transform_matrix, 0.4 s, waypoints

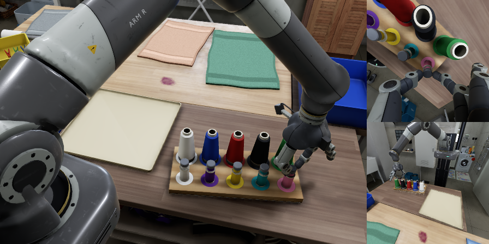R 544 -366 932, -1 0 -100, 81 -59 -1, 21, tips 0 -24 176, 30 110 169, 0 21 178, -30 111 167. Base. Camera -98 -311 1620, 68 28 -68, 39 -92 0
matrix: 0.590 0.808 -0.005 0.544 0.808 -0.590 0.002 -0.366 -0.001 -0.006 -1.000 0.932; gripper: 0.021; thumb: 0.000 -0.024 0.176; index: 0.030 0.110 0.169; middle: 0.000 0.021 0.178; ring: -0.030 0.111 0.167
base: 0.000 0.000 0.000

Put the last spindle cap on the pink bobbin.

gripper: 0.029; thumb: 0.000 -0.027 0.176; index: 0.030 0.120 0.161; middle: 0.000 0.025 0.178; ring: -0.030 0.119 0.161
